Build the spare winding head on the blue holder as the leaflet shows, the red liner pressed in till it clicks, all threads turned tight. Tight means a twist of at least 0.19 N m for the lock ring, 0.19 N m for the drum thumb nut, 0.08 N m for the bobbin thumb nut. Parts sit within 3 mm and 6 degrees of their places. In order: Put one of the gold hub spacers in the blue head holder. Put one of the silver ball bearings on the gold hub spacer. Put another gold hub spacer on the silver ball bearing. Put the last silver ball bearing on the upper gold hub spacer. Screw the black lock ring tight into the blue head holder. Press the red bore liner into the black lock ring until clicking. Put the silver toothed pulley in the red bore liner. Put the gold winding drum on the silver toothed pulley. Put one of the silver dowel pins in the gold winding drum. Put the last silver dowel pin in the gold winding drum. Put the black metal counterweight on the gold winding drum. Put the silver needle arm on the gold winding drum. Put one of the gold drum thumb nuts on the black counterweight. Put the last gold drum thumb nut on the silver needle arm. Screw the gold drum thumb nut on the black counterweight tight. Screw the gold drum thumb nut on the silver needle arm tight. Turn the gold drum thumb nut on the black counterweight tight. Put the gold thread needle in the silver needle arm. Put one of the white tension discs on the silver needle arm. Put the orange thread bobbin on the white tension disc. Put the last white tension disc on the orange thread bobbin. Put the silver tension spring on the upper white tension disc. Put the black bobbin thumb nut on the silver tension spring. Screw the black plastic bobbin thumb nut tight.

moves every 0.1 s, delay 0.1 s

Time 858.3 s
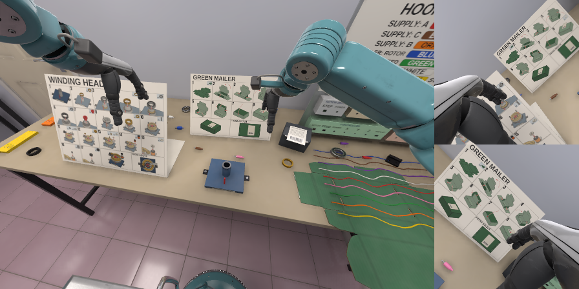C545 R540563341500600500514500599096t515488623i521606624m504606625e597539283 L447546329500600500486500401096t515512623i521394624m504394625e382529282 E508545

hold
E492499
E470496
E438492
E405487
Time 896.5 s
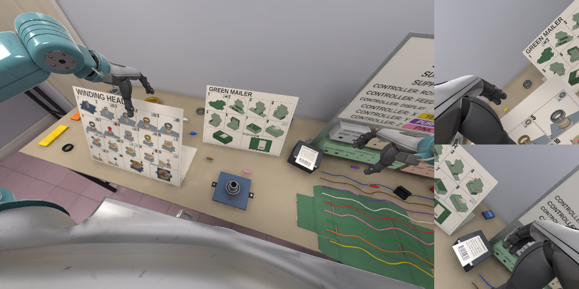C554 R608590301500600500525500597073t515503625i524591626m506591626e630548215 L439573345500600500475500403096t515512623i521394624m504394625e370540279 E514555

B517557566
B517560570
B517561570
B517559568
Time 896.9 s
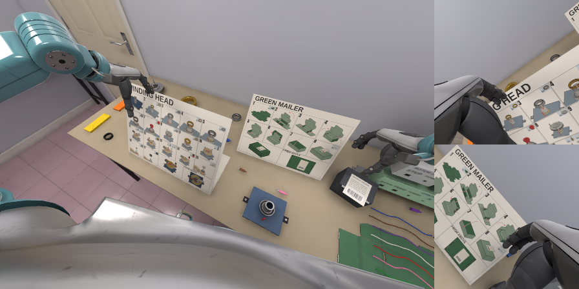C554 R609590300500600500525500597073t515503625i524591626m506591626e630549215 L439573345500600500475500403096t515512623i521394624m504394625e370539278 E514555

B516555563
R501500499 B515548556
L501499499 B512539546
B509529534
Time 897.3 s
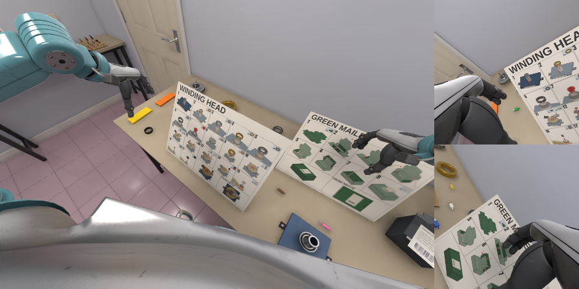C554 R609590300500600500525500597073t515503625i524591626m506591626e632549213 L440573345501600500475500403096t515512623i521394624m504394625e372539278 E514555

B506518521
B503507509
B506505509
B514511520
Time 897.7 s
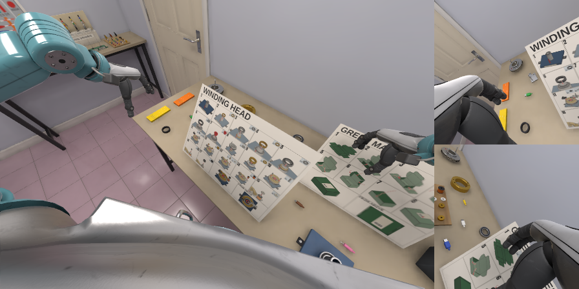C554 R609590300500600500525500597073t515503625i524591626m506591626e633549211 L439573345501600500475500403096t515512623i521394624m504394625e374540279 E514555

B523521535
B532530548
B538536558
B543541565
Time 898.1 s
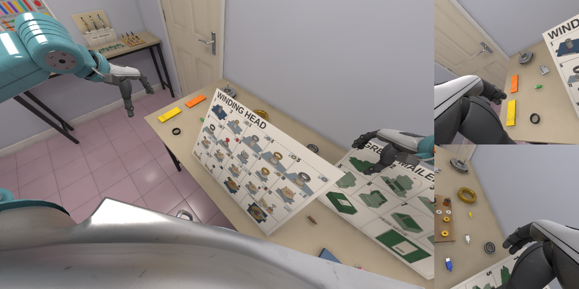C554 R609590300500600500525500597073t515503625i524591626m506591626e631548216 L439573345500600500475500403096t515512623i521394624m504394625e372540279 E514555

B545544569
B546544571
B545543569
B542541565
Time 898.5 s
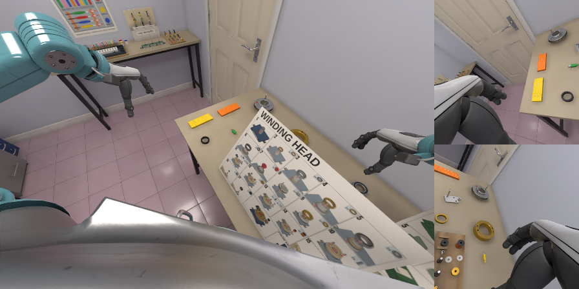C554 R609590300500600500525500597073t515503625i524591626m506591626e631549216 L439573345500600500475500403096t515512623i521394624m504394625e371540279 E514555

B537536558
B531529548
B523522536
B515514523
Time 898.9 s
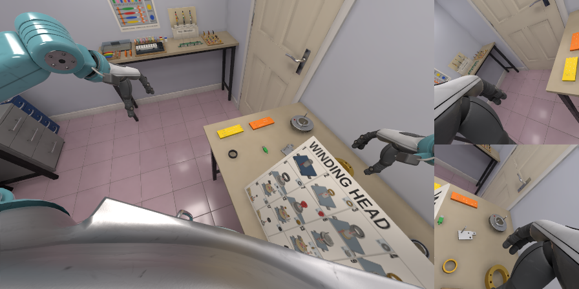C554 R609590300500600500525500597073t515503625i524591626m506591626e632549212 L439573345501600500475500403096t515512623i521394624m504394625e373539279 E514555

B506505510
hold
hold
hold
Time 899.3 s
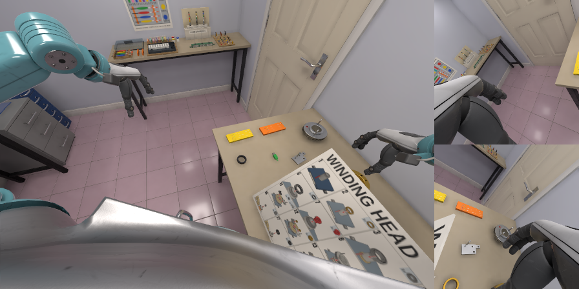C554 R609590300500600500525500597073t515503625i524591626m506591626e632549210 L439573345500600500475500403096t515512623i521394624m504394625e374540280 E514555

hold
hold
hold
hold
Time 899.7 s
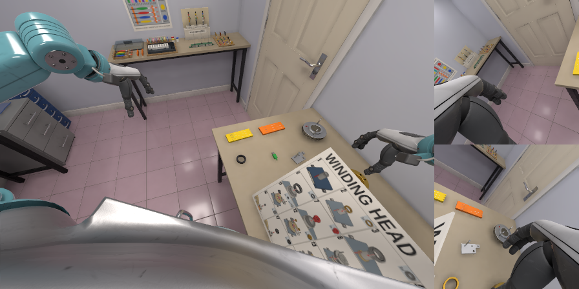C554 R609590300500600500525500597073t515503625i524591626m506591626e633548210 L439573345500600500475500403096t515512623i521394624m504394625e374540279 E514555

Re501496500
Re502489500
Re502486500
Re502486500
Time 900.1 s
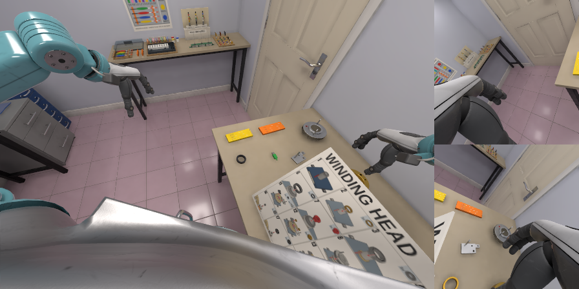C554 R609590300500600500525500597073t515503625i524591626m506591626e633545210 L439573345500600500475500403096t515512623i521394624m504394625e374539279 E514555

hold
Re501489501
hold
Re501491500
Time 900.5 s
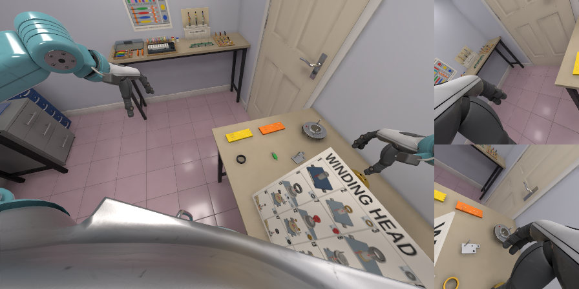C554 R609590300500600500525500597073t515503625i524591626m506591626e634541210 L439573345500600500475500403096t515512623i521394624m504394625e374540279 E514555

hold
Re501494500
hold
Re501495500
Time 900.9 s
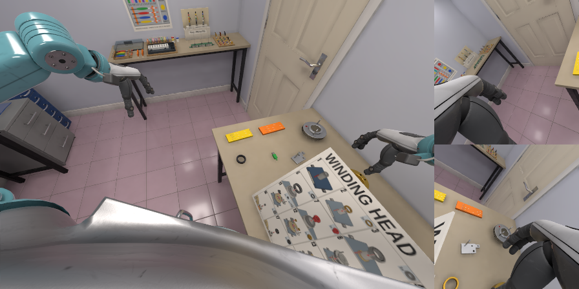C554 R609590300500600500525500597073t515503625i524591626m506591626e634538210 L439573345500600500475500403096t515512623i521394624m504394625e374540280 E514555

hold
Re501494501
hold
hold
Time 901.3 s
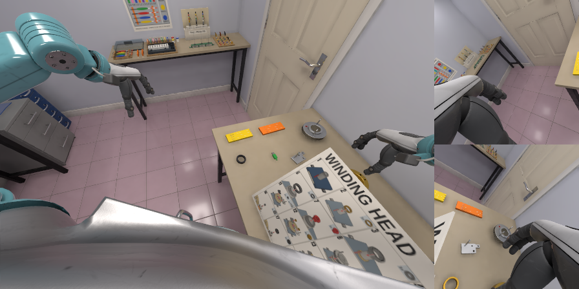C554 R609590301500600500525500597073t515503625i524591626m506591626e634537210 L439573345500600500475500403096t515512623i521394624m504394625e374540279 E514555

hold
hold
R500503501500497500500t500502500i500498500m500497500
R500508501500493500500t500505500i500496500m500495500
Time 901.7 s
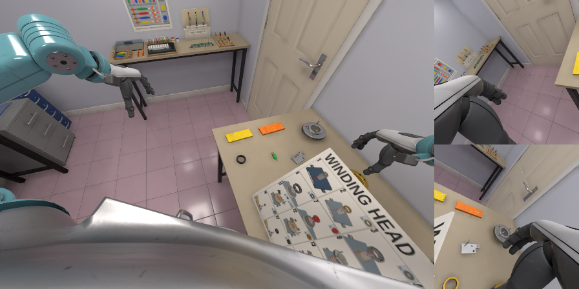C554 R609590301500600500525500597073t515503625i524591626m506591626e634537210 L439573345500600500475500403096t515512623i521394624m504394625e374540279 E514555

R499515502500487500500i500496500
R499521503500482500500t500504500i500496500
R499527504500477500500t500503500i500498500m500498499
R499531505500474500500t500501500m500499500
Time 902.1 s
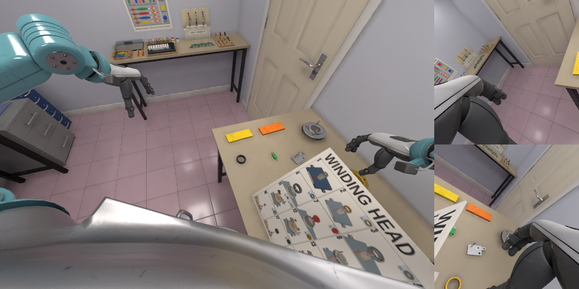C554 R608598302500600500504500600064t515507625i524586626m506586626e634539210 L439573345500600500475500403096t515512623i521394624m504394625e374540280 E514555

R499535505500475500500t500503500i500499500m500498500
R499538505500477500500t499500500m501500500
R499543504500480500500
R499546503501482500500t500499500m500501500
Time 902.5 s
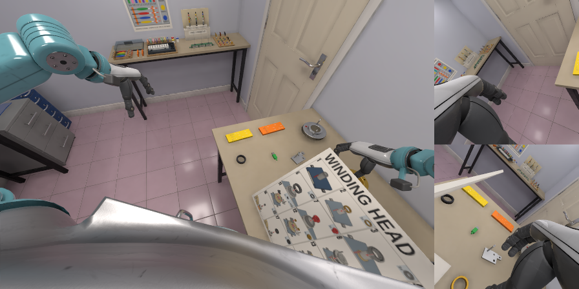C554 R608613304500600499469500595061t515509625i524585626m507585625e634544216 L439573345500600500475500403096t515512623i521394624m504394625e374540280 E514555

R500548502501484499500
R500548503500485499500
R500544502500487499500
R499537502500488500500
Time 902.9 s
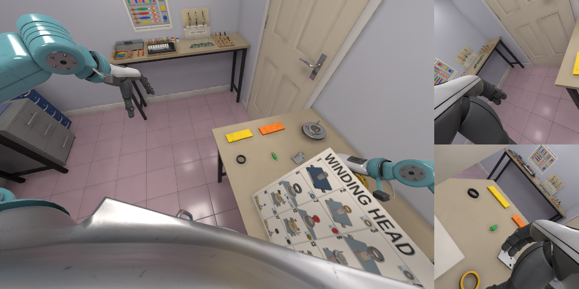C554 R607633305500600500448500585062t515508625i524585626m506585625e631553224 L439573345500600500475500403096t515512623i521394624m504394625e374540280 E514555

R500527501500491500500e494514513
R500517501500495500500
R500508501501498499500
hold
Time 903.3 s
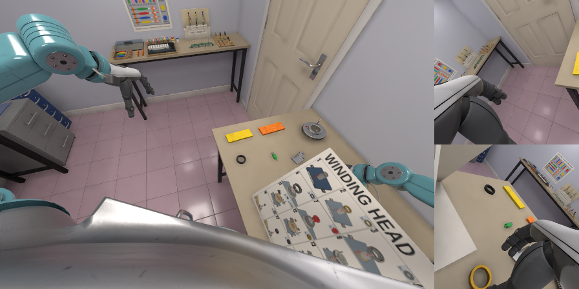C554 R607643306499600500439500579062t515508625i524585626m506585625e629557228 L439573345500600500475500403096t515512623i521394624m504394625e374540279 E514555

hold
hold
hold
R500503500
R500506500
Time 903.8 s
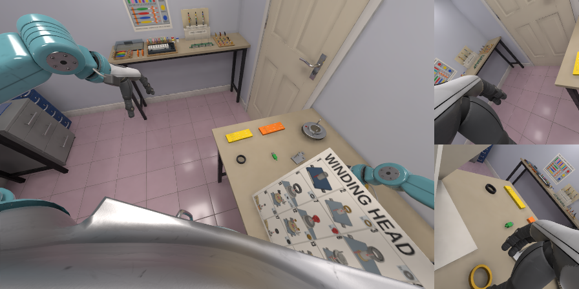C554 R607643306500600500439500579062t515508625i524585626m506585625e629558228 L439573345500600500475500403096t515512623i521394624m504394625e374540280 E514555

R500511500
R501515501
R500518501
R500519501499500500500
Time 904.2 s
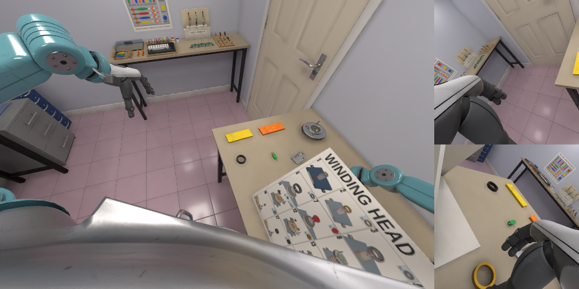C554 R607649306500600500439500579062t515508625i524585626m506585625e628561230 L439573345500600500475500403096t515512623i521394624m504394625e374540280 E514555

R500519501
R500518500
R500517500
R500515500t500502500i500498500m500497500
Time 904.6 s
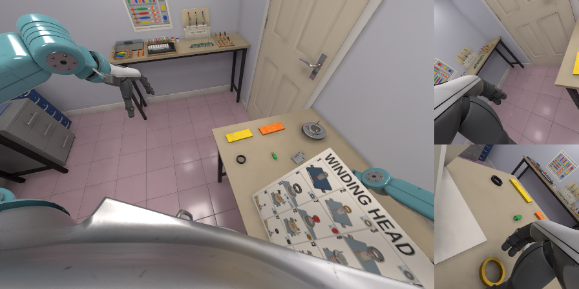C554 R607656306500600499439500579062t515508625i524585626m506585625e625566232 L439573345500600500475500403096t515512623i521394624m504394625e374540279 E514555

R500512500t500505500i500495500m500495500
R500507500
Rt500503500i500499500m500499500
R501502499t500507500i500497500m500497500
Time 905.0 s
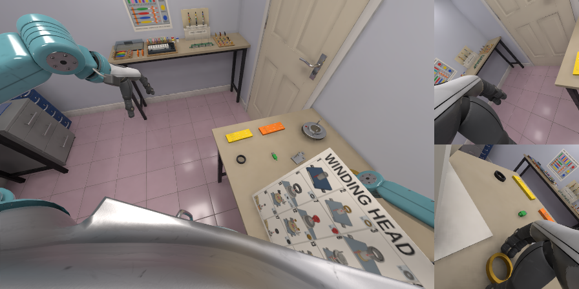C554 R607660306500600500439500579054t515512625i524581626m506582625e624569233 L439573345500600500475500403096t515512623i521394624m504394625e374540280 E514555

Rt500511499i500495500m500494499
hold
Rt501512498i499492499m500492499
Rt501510498i499492499m500493499
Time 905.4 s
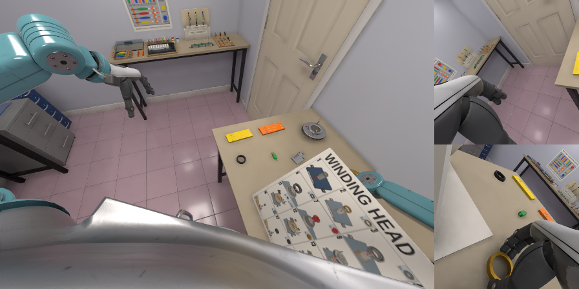C554 R607660306500600500439500579043t515520624i524578626m506578625e624569233 L439574345500600500475500403096t515512623i521394624m504394625e374540280 E514555

Ri499491499m500492499
Rt500510498
hold
Rt500511498
R500501499
R500499499
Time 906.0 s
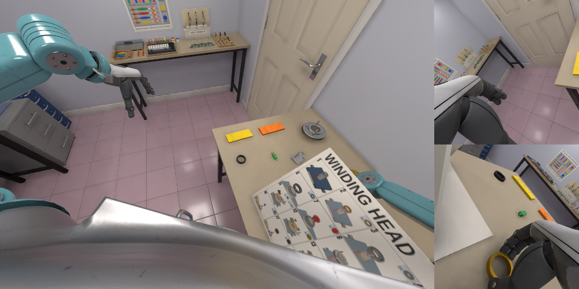C554 R607660306500600500439500579040t516520624i524576625m506576625e624569233 L439573345500600500475500403096t515512623i521394624m504394625e374540280 E514555

R501495500
R500487501
R500479501
R499470503500502500500e511477496
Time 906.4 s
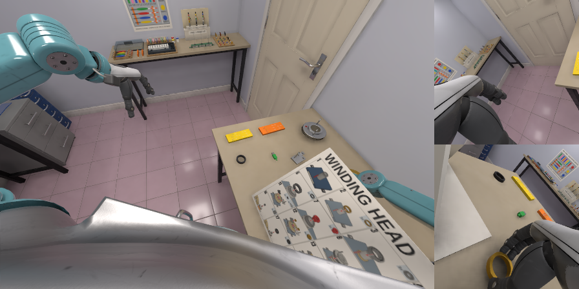C554 R607657306500600499439501579040t516520624i524576625m506575625e625566231 L439573345500600500475500403096t515512623i521394624m504394625e374540279 E514555

R499461505500505500500
R499453507500507500500
R498448509500509501500
R497444510500510501500
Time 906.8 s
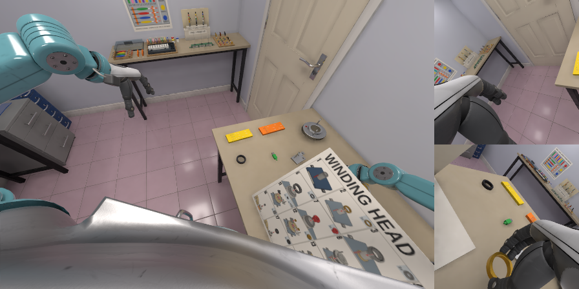C554 R607640308501600500445501584040t516520624i524576625m506575625e630554228 L439573345500600500475500403096t515512623i521394624m504394625e374540279 E514555

R497443511500511500500
R497444514500513500500
R496446517500516501500
R495449522500522501500
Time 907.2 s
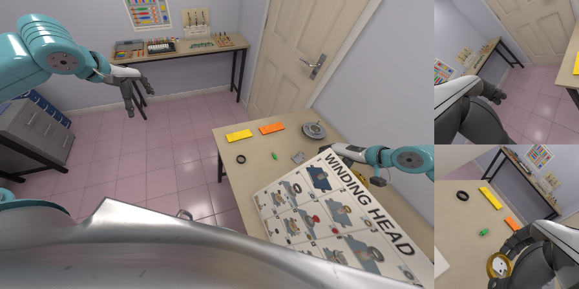C554 R606616314501600500461500592040t516520624i524575625m506575625e633546226 L439573345500600500475500403096t515512623i521394624m504394625e374540280 E514555

R494452526500526501500e499487516
R494457527500526500500
R495464525500524500500
R496475518500518501500
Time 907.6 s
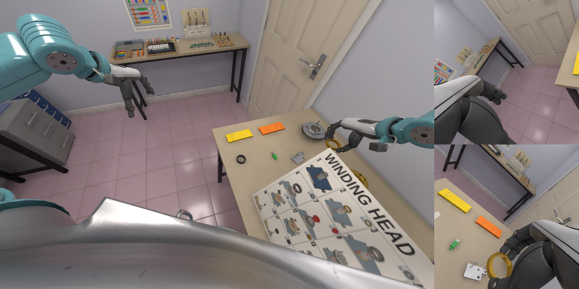C554 R604597324501600500495500600040t516520624i524575625m506575625e632541234 L439573345500600500475500403096t515512623i521394624m504394625e374540280 E514555

R497484512500512501500
R499492505500506500500
R499497502
hold
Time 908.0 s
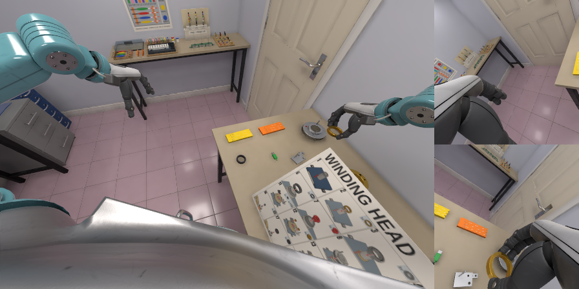C554 R603591328500600500510500599040t516520624i524575625m506575625e631541237 L439573345500600500475500403096t515512623i521394624m504394625e374540279 E514555

hold
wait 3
R500500499
hold
hold
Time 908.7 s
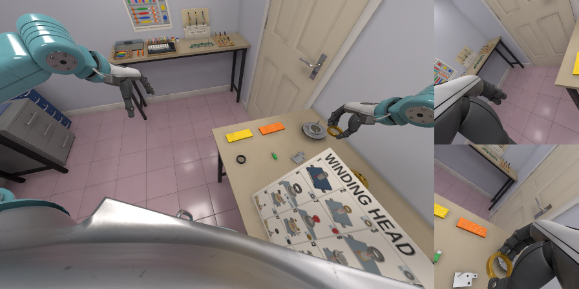C554 R603591328500600500510500599040t516520624i524575625m506575625e631541237 L439573345500600500475500403096t515512623i521394624m504394625e374540279 E514555

Rt499511498i500495499
hold
hold
B500500499
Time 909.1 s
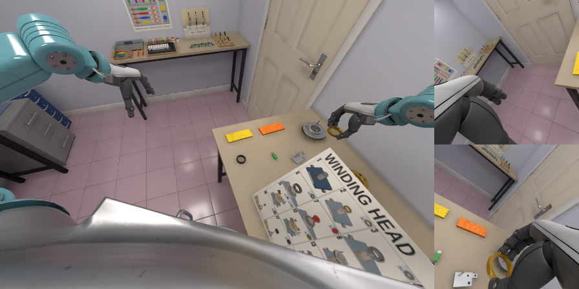C554 R603591328500600500510500599040t514520624i524575625m506576625e631541237 L439573345500600500475500403096t515512623i521394624m504394625e374540279 E514555

B500500495
B500499490
B500499484
R501500500 B500499479
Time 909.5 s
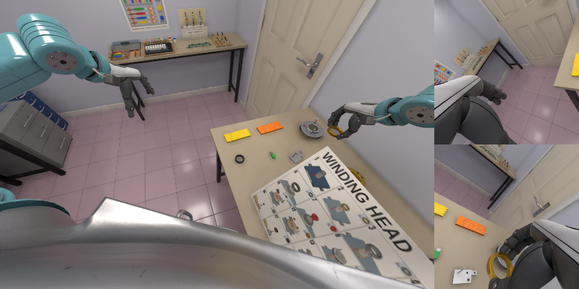C554 R603591328500600500510500599040t514520624i524575625m506576625e631541237 L439573345500600500475500403096t515512623i521394624m504394625e374540279 E514555

B500499474
R500500500 B500499469
B500499464
B500498460
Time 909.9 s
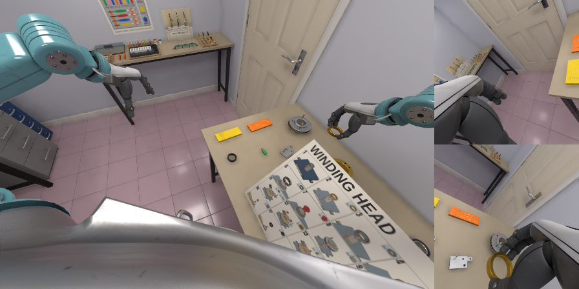C554 R603591328500600500510500599040t514520624i524575625m506576625e631541237 L439573345500600500475500403096t515512623i521394624m504394625e374540280 E514555

Rt501511498m500493498 B500498455
B500498450
B500498446
B500498442
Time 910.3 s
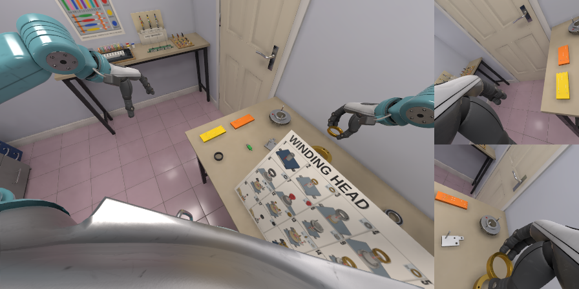C554 R603591328500600500510500599040t515520624i524575625m506575625e631541237 L439573345500600500475500403096t515512623i521394624m504394625e374540280 E514555

B500498438
B500497435
B501497432
B501497428
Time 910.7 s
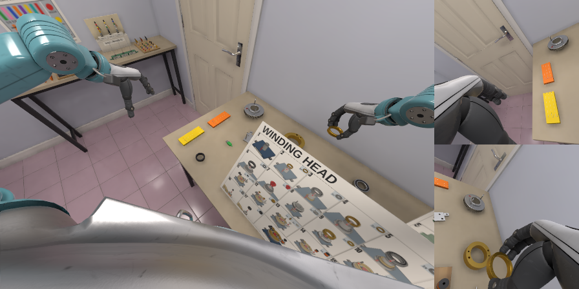C554 R603591328500600500510500599040t515520624i524575625m506575625e631541237 L439573345500600500475500403096t515512623i521394624m504394625e374540280 E514555

B500497425
B500497423
Rt502512498 B500497421
B500497419
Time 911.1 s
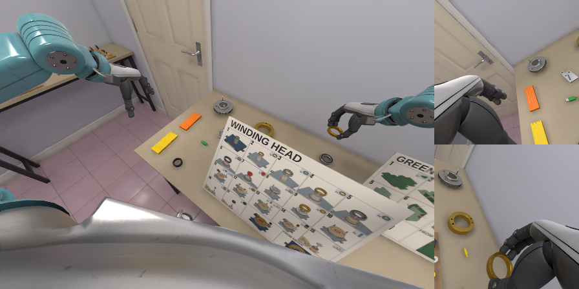C554 R603591328500600500510500599040t515520624i524575625m506575625e631541237 L439573345500600500475500403096t515512623i521394624m504394625e374540280 E514555

B500497417
B500497416
B500496415
B500496414
